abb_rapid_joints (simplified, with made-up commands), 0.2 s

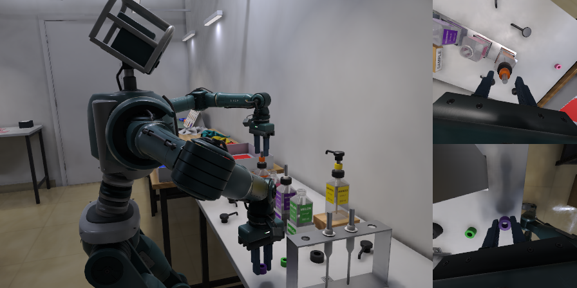R joints 88 79 -119 126 -110 66 128, 310 -332 41, 0 -1 -100, -97 -23 0, 24. L joints 97 32 -94 85 -85 90 -115, 521 154 214, 0 1 -100, -22 98 1, 47. Torso joints 395. Base. Camera 20 -1010 524, 25 94 -21, 96 -27 -4
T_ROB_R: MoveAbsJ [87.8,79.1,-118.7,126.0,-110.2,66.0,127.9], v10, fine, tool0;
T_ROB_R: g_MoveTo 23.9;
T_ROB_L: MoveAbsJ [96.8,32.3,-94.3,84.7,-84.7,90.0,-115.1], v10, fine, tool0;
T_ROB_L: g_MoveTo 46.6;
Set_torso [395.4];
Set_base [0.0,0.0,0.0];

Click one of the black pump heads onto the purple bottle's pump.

T_ROB_R: MoveAbsJ [92.0,74.7,-113.6,127.4,-103.6,72.9,131.0], v300, fine, tool0;
T_ROB_R: g_MoveTo 0.2;
T_ROB_L: MoveAbsJ [99.2,36.3,-93.1,91.6,-83.0,91.8,-104.4], v200, fine, tool0;
T_ROB_L: g_MoveTo 52.9;
